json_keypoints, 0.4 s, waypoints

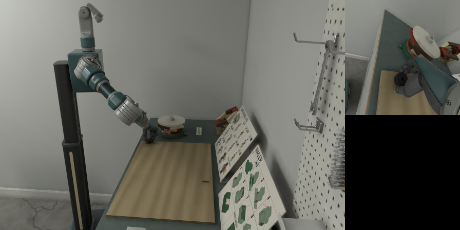R 368 -14 892, 1 1 -100, 63 78 1, 38, tips 15 19 124, 23 71 126, 7 72 126, -10 40 63, -21 39 57. Base. Camera 321 -1610 1648, 11 93 -35, 99 -12 0
{"arm": {"points": [367.3, -14.9, 1011.5, 350.3, -36.5, 891.2, 386.6, 8.6, 891.9], "thumb": [15.0, 18.8, 124.4], "index": [23.4, 71.0, 125.6], "middle": [6.6, 72.5, 125.6], "ring": [-9.8, 40.3, 63.1], "little": [-21.3, 39.3, 57.0]}, "base": [0.0, 0.0, 0.000]}

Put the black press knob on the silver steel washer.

{"arm": {"points": [374.7, -9.1, 1054.9, 362.8, -24.9, 934.7, 388.6, 9.3, 935.2], "thumb": [16.0, 29.8, 122.4], "index": [23.4, 65.8, 124.6], "middle": [6.5, 67.1, 123.4], "ring": [-9.8, 40.2, 59.3], "little": [-20.9, 39.3, 54.2]}, "base": [0.0, 0.1, 0.000]}
